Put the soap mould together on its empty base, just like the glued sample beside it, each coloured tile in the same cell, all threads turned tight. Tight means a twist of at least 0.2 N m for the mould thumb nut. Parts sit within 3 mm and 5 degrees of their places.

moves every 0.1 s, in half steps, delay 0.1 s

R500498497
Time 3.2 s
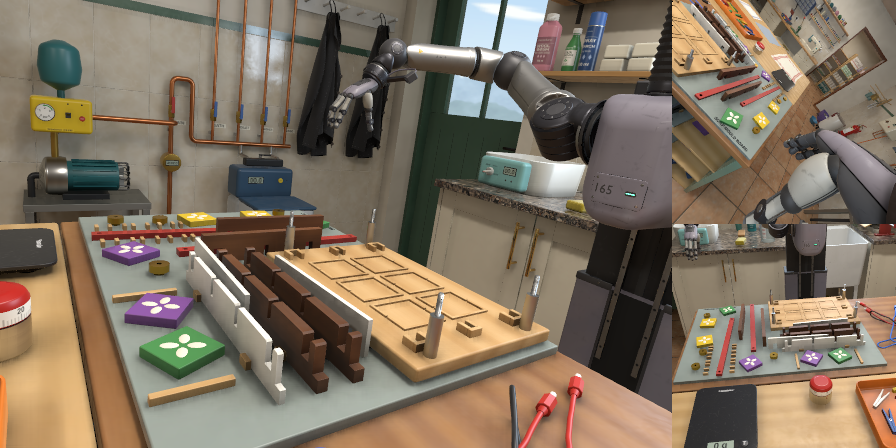C514 R509508524500600500414500449081t513490603i518589604m503590605r489590602e602465541

hold
Ri501500500r500491501
Rm501500500r500464495
Ri502500500m502500500r502446473
Rr502457456
Rr502480460
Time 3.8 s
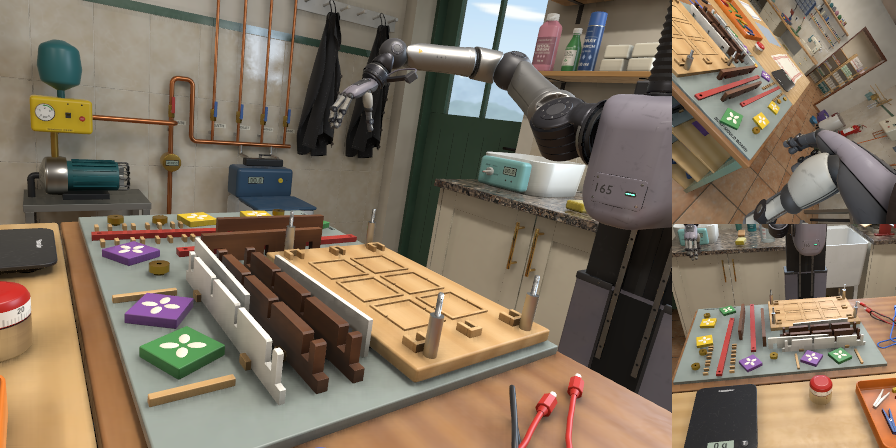C514 R509508524500600500414500449081t513490603i519589604m504590605r489553596e602465541

hold
hold
Rr500500498
R501500499
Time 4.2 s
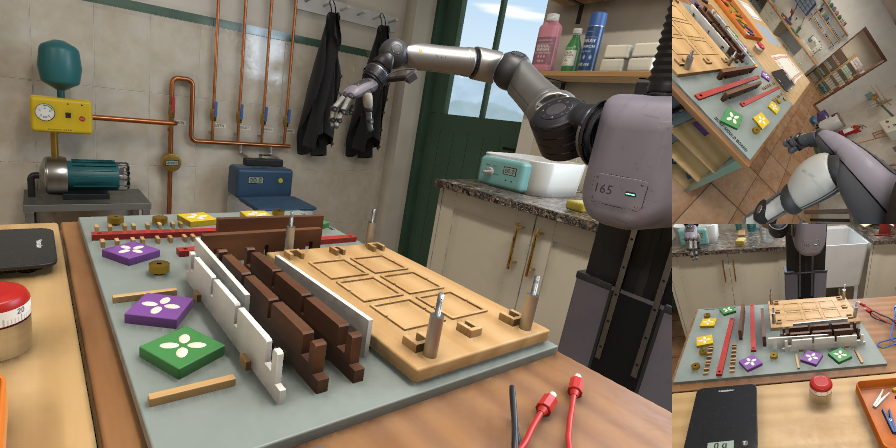C514 R509508524500600500414500449081t513489603i520589604m505590605r491533556e602465541

R501502499500496500500
R500508500501492501500
R501514501504486502500
R503520503504480502500
R501526501505474503500
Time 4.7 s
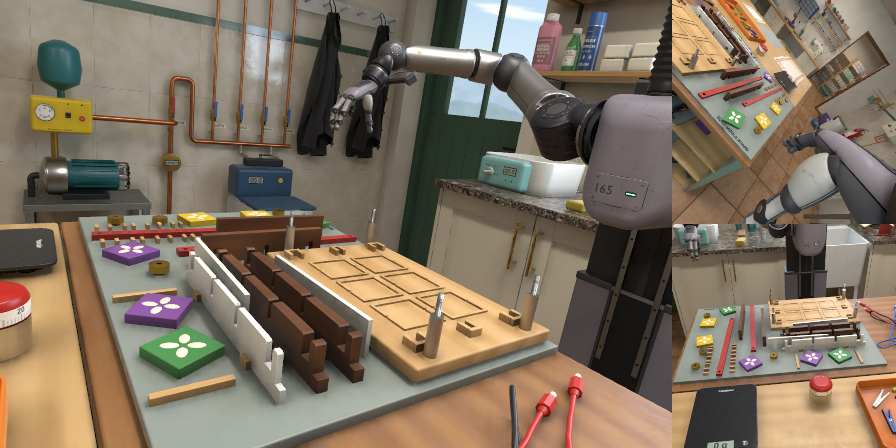C514 R509510524499600501416500446081t513489603i520589604m505590605r491534556e602467542

R501534501505468503500
R500538497507460505500
R500544494507454507500
R496548487508446512500e477554513
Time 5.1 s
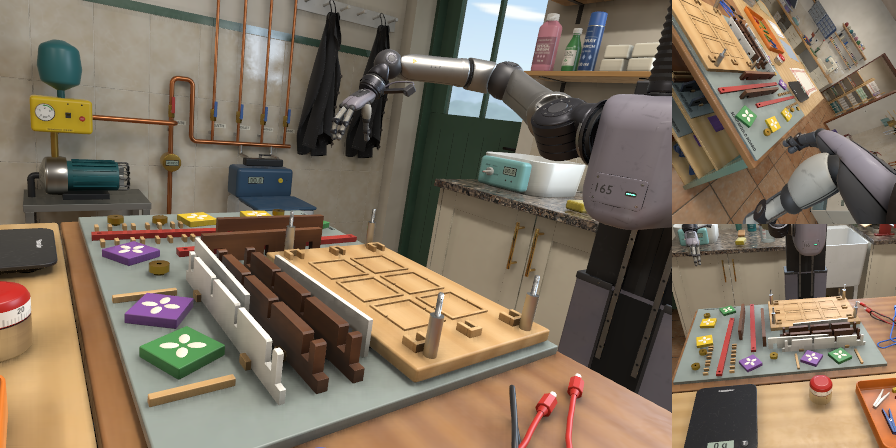C514 R510515525497600504428500431081t513489603i520589604m505590605r491534556e600472544

R494550481508438515500e470560511
R490552474508432517500e463558506
R485552465507424520500e457554500
R481548455509418525500e451556496
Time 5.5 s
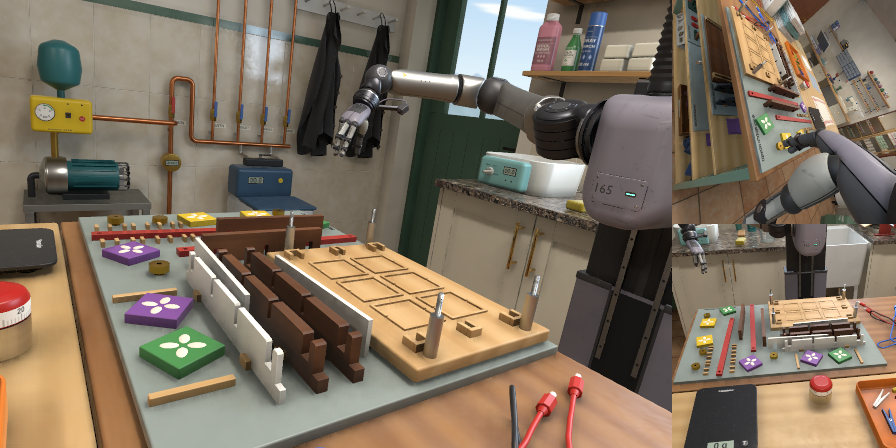C514 R508524522487599505458499409081t513489603i520589604m505590605r491534556e595482546

R479542444508412530500e447554491
R475536433506406537500e441548485
R472526426505402541500e439538480
R469516418504398547500e431530473
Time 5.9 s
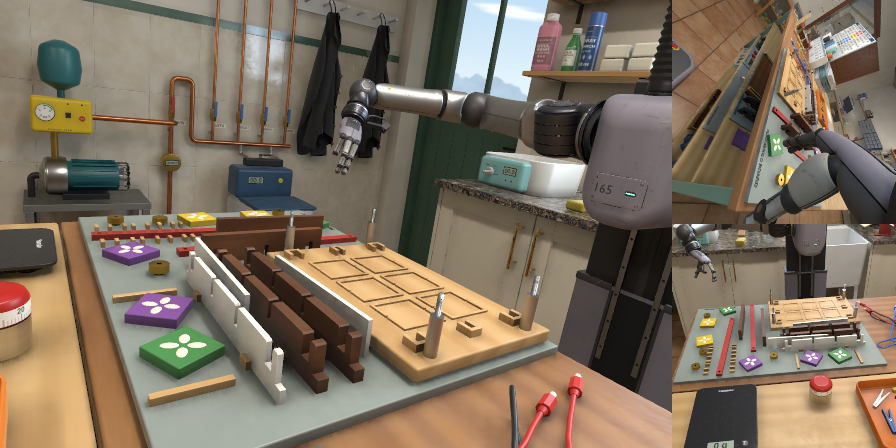C514 R504533513468595497511500401081t513489603i520589604m505590605r491534556e586491544

R470506412504394550500e428522468
R468498408504392553500
R469490405503390554500
R470486403504388555500
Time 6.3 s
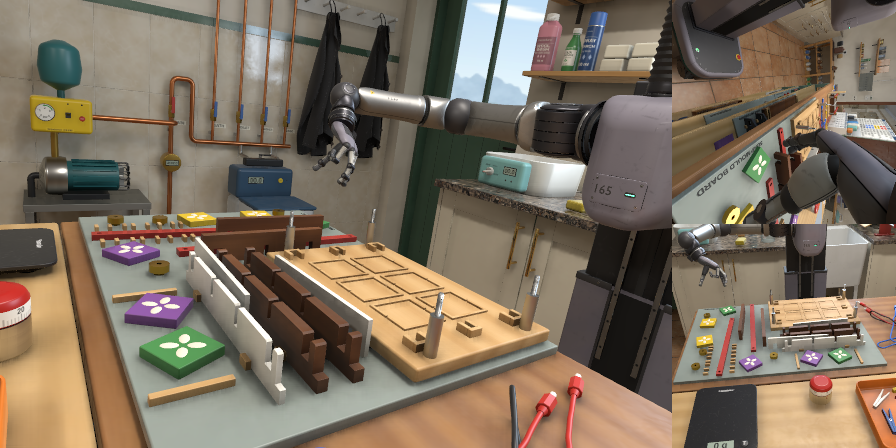C514 R498534497451582471567515428081t513489603i520589604m505590605r491534556e574496539

R474484405504388555500
R475486409508390554500
R476490417511394552500
R474494426517396549500
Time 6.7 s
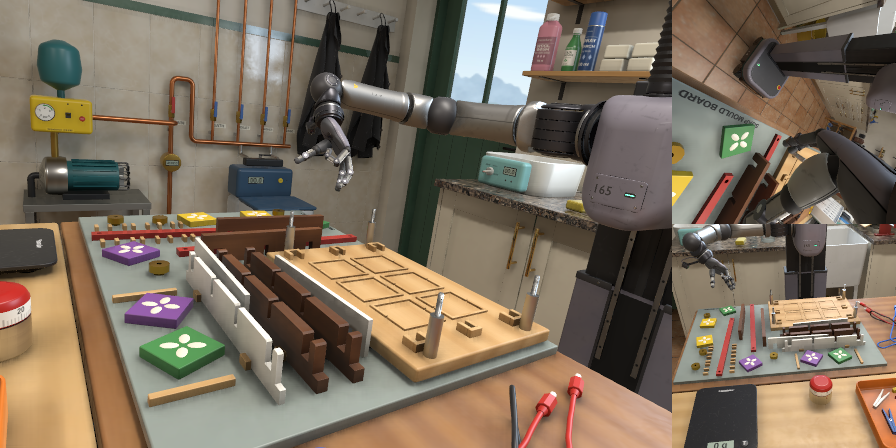C514 R493532479457567440589544486081t513489603i520589604m505590605r491534556e561496528

R471502437523400547500
R467508451529402544500
R462514470536406540500e464446433
R458518489542412538500e478358415
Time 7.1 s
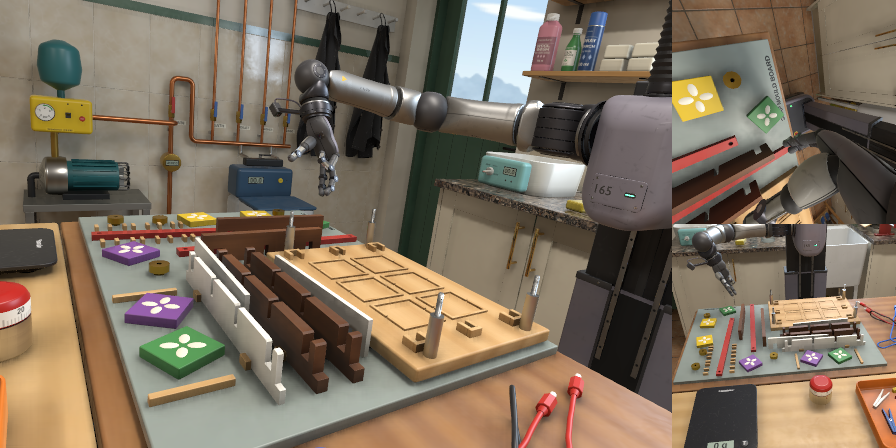C514 R488532467481567428562565544081t513489603i520589604m505590605r491534556e551495516

R451514509548420535500e485360411
R444510534555422537500e491378409
R430494560562422539500e497402409
R431480564562428533500e497434419
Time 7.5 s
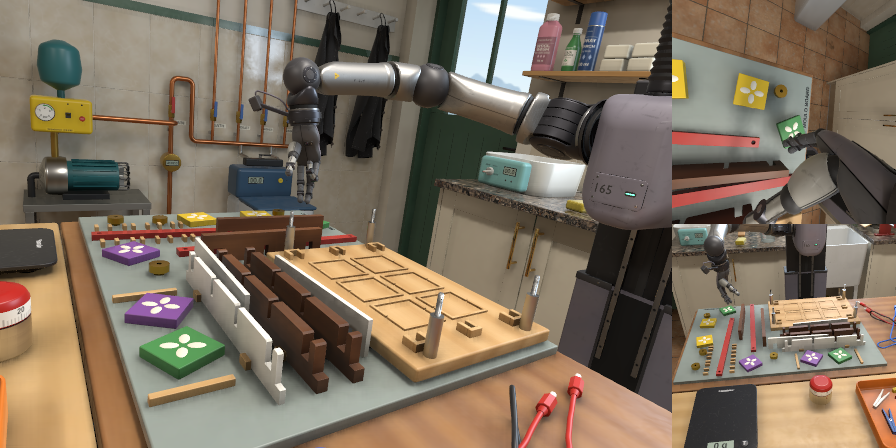C514 R483537464500579439521559578081t513489603i520589604m505590605r491534556e547479503

R443474551557440524500e498460432
R454470538551450518500e499472445
R460464533547456514500e501476451
R466460528542462511500e502482458
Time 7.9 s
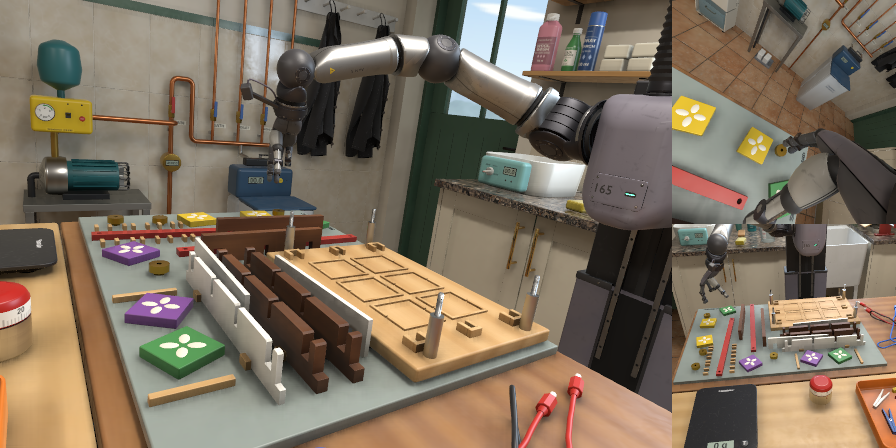C514 R471533475503596472477528593081t513489603i520589604m505590605r491534556e547469490

R472460523535468509500e503484465
R476464519528474507500e504486472
R484470512522482504500
R490478507515488502500
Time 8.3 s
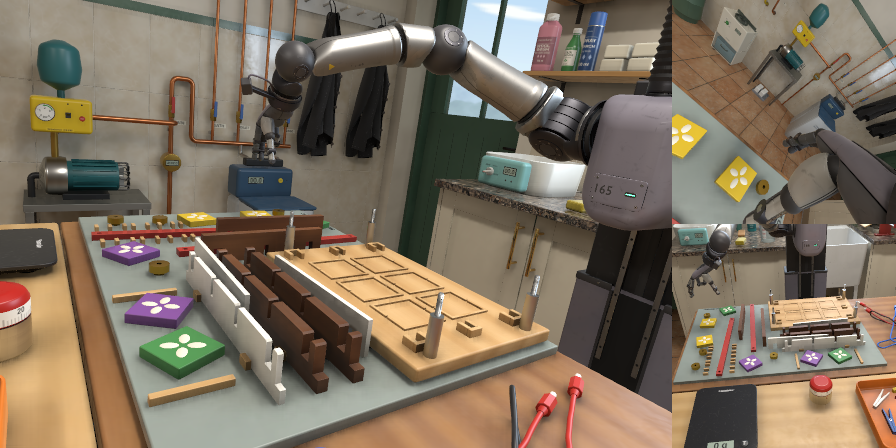C514 R465526480500600495456505590081t513489603i520589604m505590605r491534556e547466483

hold
R500494500
hold
hold
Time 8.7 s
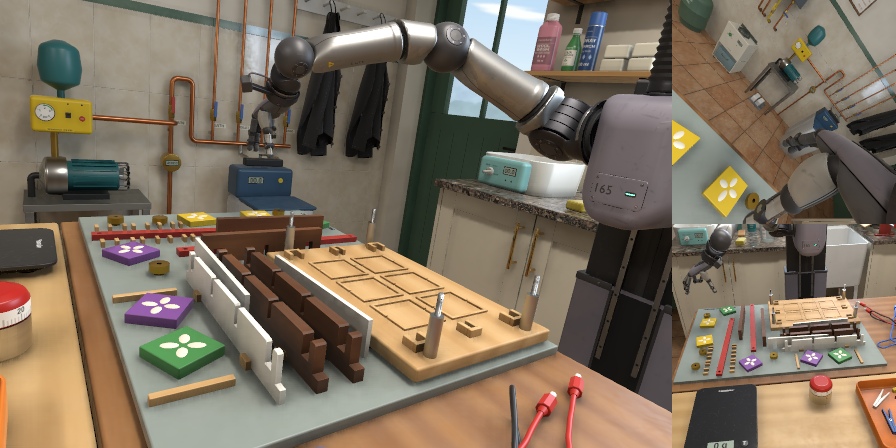C514 R463524481500600501451499587081t513489603i520589604m505590605r491534556e547465481

hold
hold
R504496499
hold
hold
R504496499
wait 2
R503500500t500501500i500499500m500499500
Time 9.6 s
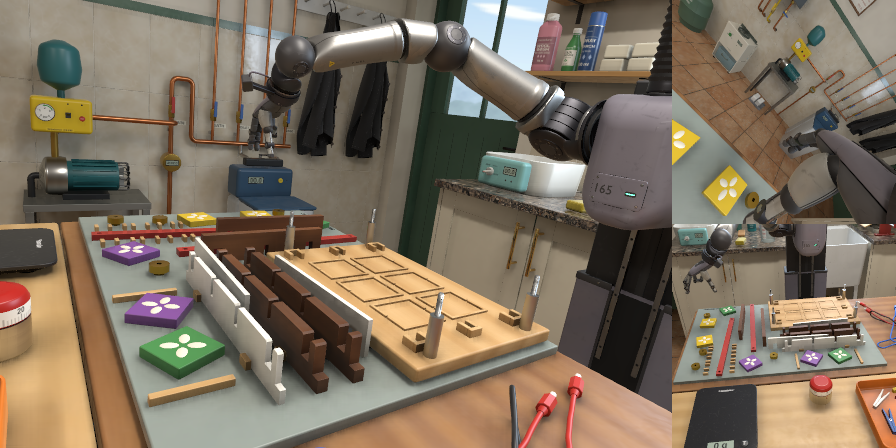C514 R463523481500600501451499587081t513489603i520589604m505590605r491534556e548465481

R503510500t500509501i500492501m500491500
R503522500t500510501m500490500
R501540499i500493501m500495500
R501554499t500502500i500499500
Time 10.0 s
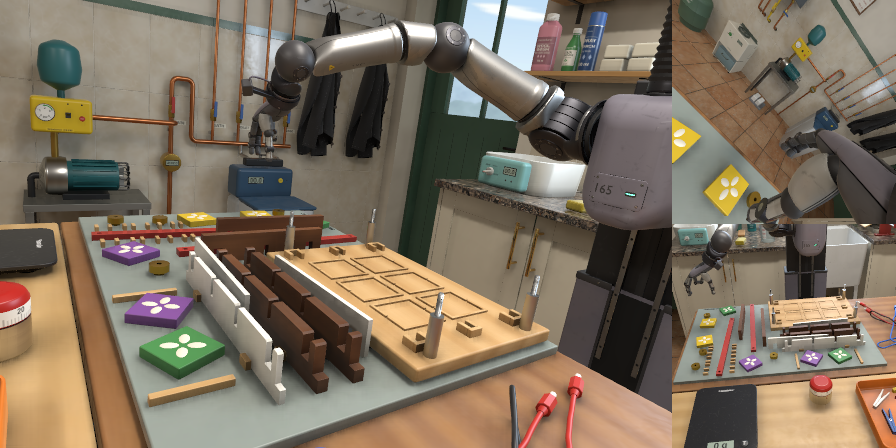C514 R463526481500600501451499587071t513498604i520581605m505581605r491534556e547465481

R501564499t500508501i500495500m500497500r500500499
R501566499t500501500i500499500m500498500
R503566500t500499500m500498500
R503562500
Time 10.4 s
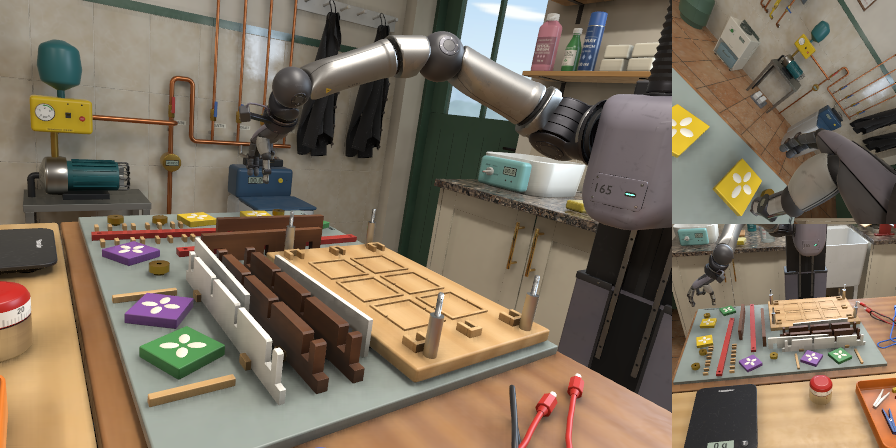C514 R463538481500600501452499587064t513502605i520578606m505579605r491534555e545470481

R503552500
R503540500
R503522497
hold
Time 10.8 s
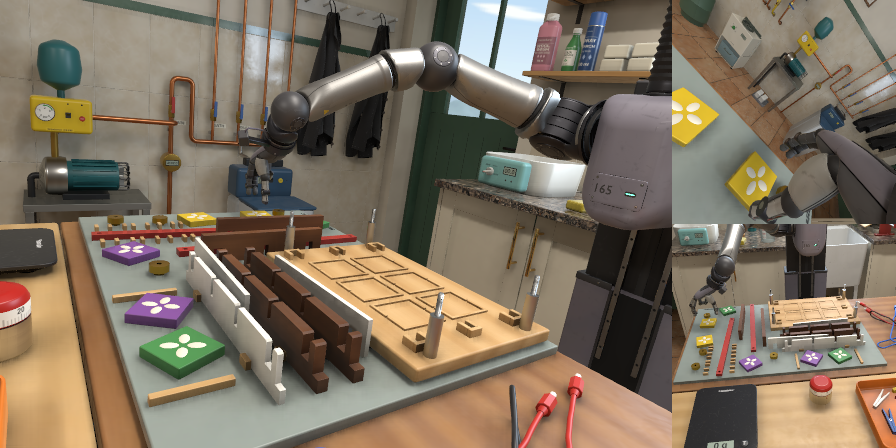C514 R463547481500600501451499587067t513500605i520579606m505579605r491534555e544475480

hold
R503498500
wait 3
R501508499
R501518499
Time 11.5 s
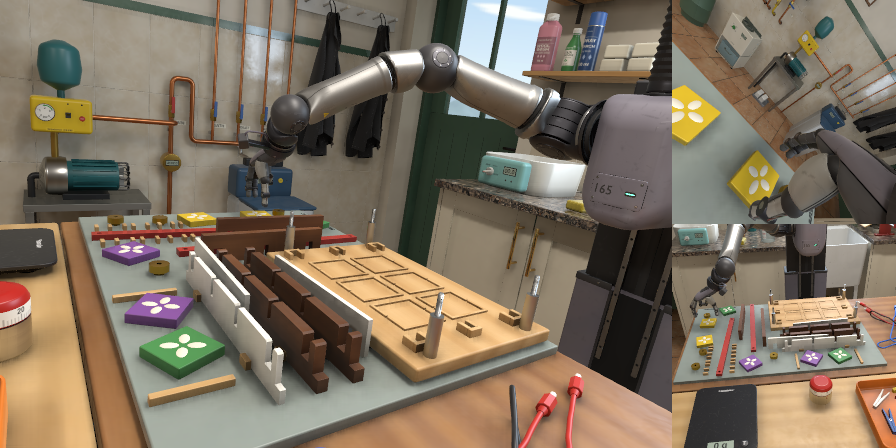C514 R463548481500600501451499587067t513500605i520579606m505579605r491534555e543475480

R503534497
R503540497
R504540499
R503532500
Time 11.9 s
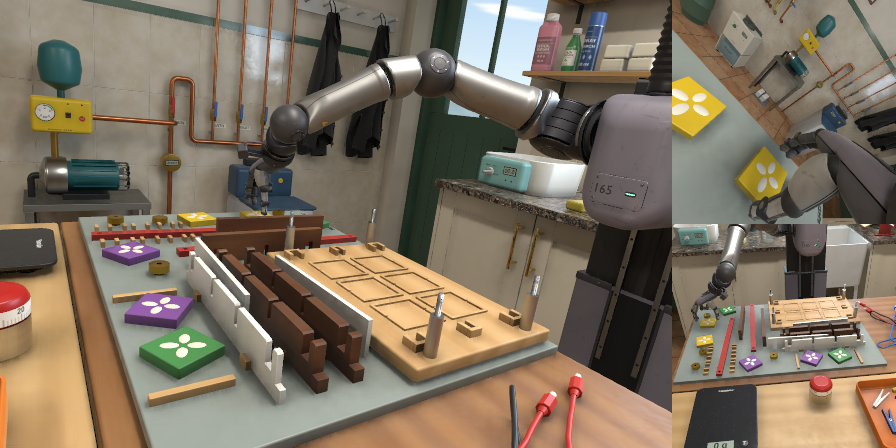C514 R463553481500600501451499587067t513500605i520579606m505579605r491534555e542478479

R503520500
hold
hold
hold
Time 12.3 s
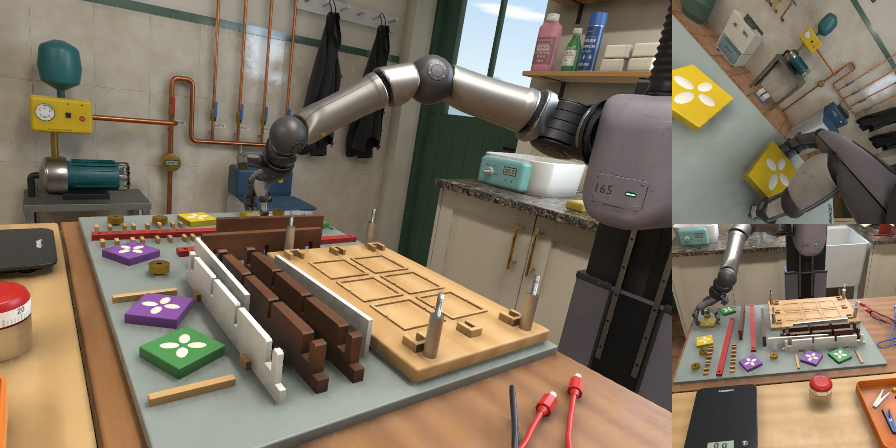C514 R463557481499600501451499587067t513500605i520579606m505579605r491534555e542481479

R501498499
R501496499
R501494499
hold
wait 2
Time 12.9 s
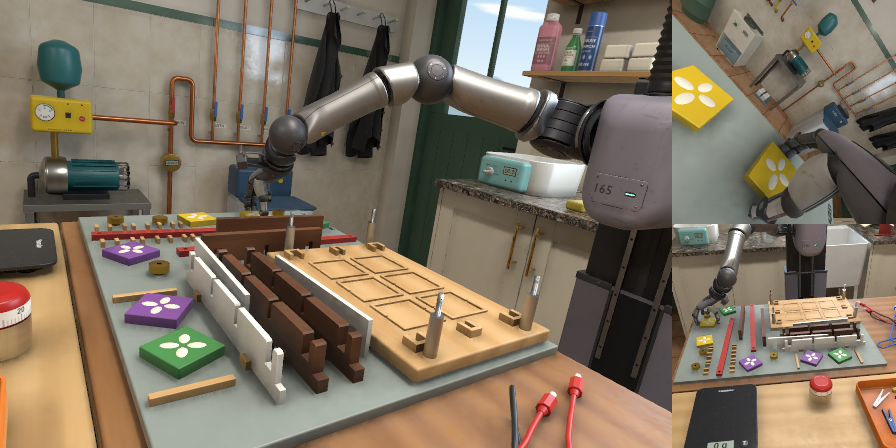C514 R463557481500600501451499587067t513499605i520579606m505579605r491534555e542481479

hold
R503498500t501509500i498493500m498493500
hold
hold
hold
